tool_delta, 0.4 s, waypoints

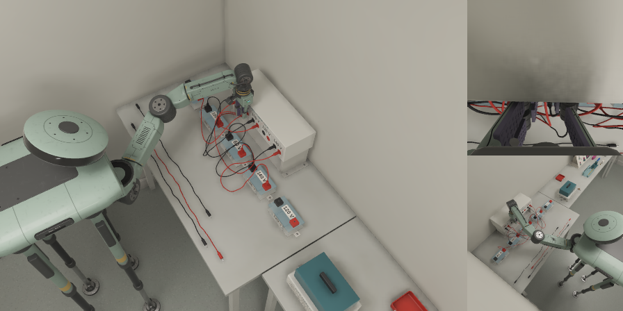R 37 1498 1274, 0 100 0, 53 0 -85, 19. Base. Camera 1669, 0 82 57, 100 0 0

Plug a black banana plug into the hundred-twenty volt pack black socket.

R486488453499500499500 B500500500
